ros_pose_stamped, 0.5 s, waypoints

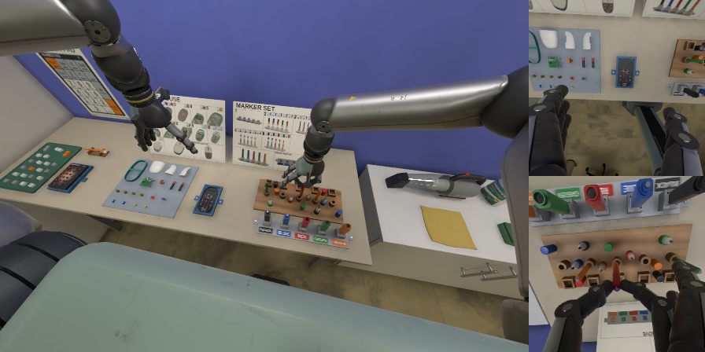R 518 -54 150, 1 0 -100, -3 100 0, 7, tips 0 -13 145, 23 81 144, 0 11 146, -23 79 145. L 447 378 329, 0 0 -100, 0 -100 0, 126, tips 0 76 145, 23 -74 147, 0 -74 147, -23 -74 147. Base. Camera 127 17 709, 57 12 -81, 21 -98 0
right_pose: {position: {x: 0.5182, y: -0.0544, z: 0.1495}, orientation: {x: -0.016, y: 1.000, z: -0.002, w: 0.003}}
right_gripper: {position: 0.0071}
right_thumb: {thumb_x: 0.0000, thumb_y: -0.0134, thumb_z: 0.1445}
right_index: {index_x: 0.0230, index_y: 0.0809, index_z: 0.1438}
right_middle: {middle_x: 0.0000, middle_y: 0.0114, middle_z: 0.1461}
right_ring: {ring_x: -0.0230, ring_y: 0.0790, ring_z: 0.1447}
left_pose: {position: {x: 0.4471, y: 0.3782, z: 0.3288}, orientation: {x: -1.000, y: 0.000, z: -0.001, w: 0.002}}
left_gripper: {position: 0.1261}
left_thumb: {thumb_x: 0.0000, thumb_y: 0.0757, thumb_z: 0.1449}
left_index: {index_x: 0.0230, index_y: -0.0740, index_z: 0.1466}
left_middle: {middle_x: 0.0000, middle_y: -0.0740, middle_z: 0.1466}
left_ring: {ring_x: -0.0230, ring_y: -0.0740, ring_z: 0.1466}
base: {forward: 0.0000, left: 0.0000, turn_left: 0.000}

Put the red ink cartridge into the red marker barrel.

right_pose: {position: {x: 0.4337, y: -0.0729, z: 0.2062}, orientation: {x: -0.021, y: 1.000, z: -0.002, w: -0.001}}
right_gripper: {position: 0.0000}
right_thumb: {thumb_x: 0.0000, thumb_y: -0.0059, thumb_z: 0.1417}
right_index: {index_x: 0.0230, index_y: 0.0772, index_z: 0.1456}
right_middle: {middle_x: 0.0000, middle_y: -0.0003, middle_z: 0.1415}
right_ring: {ring_x: -0.0230, ring_y: 0.0781, ring_z: 0.1451}
left_pose: {position: {x: 0.4466, y: 0.3781, z: 0.3291}, orientation: {x: -1.000, y: 0.000, z: -0.001, w: 0.002}}
base: {forward: 0.0001, left: 0.0002, turn_left: 0.000}
